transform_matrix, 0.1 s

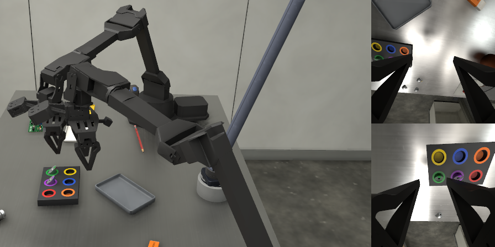R 412 -155 96, 0 0 -100, 10 100 0, 43. L 353 55 182, 0 8 -100, 0 100 8, 66. Camera 422 930 742, -29 -84 -47, -96 29 8
right matrix: -0.995 0.096 0.000 0.412 0.096 0.995 -0.004 -0.155 0.000 -0.004 -1.000 0.096; gripper: 0.043
left matrix: -1.000 -0.002 -0.005 0.353 -0.003 0.997 0.075 0.055 0.005 0.075 -0.997 0.182; gripper: 0.066

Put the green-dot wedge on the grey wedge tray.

right matrix: -0.995 0.101 -0.002 0.423 0.101 0.995 -0.005 -0.149 0.001 -0.006 -1.000 0.072
left matrix: -1.000 -0.003 -0.005 0.353 -0.003 0.997 0.075 0.055 0.005 0.075 -0.997 0.182
